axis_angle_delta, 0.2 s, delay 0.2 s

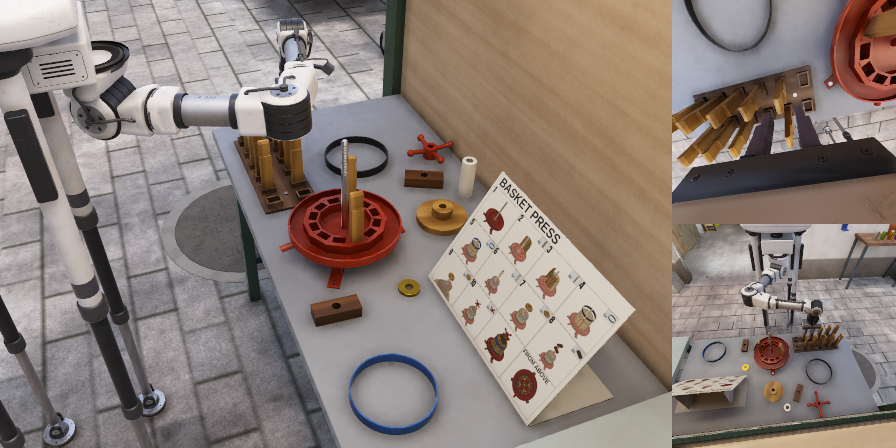R 669 170 959, -1 0 -100, -1 -100 0, 30. Base. Camera 292 -1204 1798, 25 72 -64, 94 -34 -1

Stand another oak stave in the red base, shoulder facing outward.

position: -0.3 0.9 -2.1; rotation: 0.42 -0.32 0.85 1.1
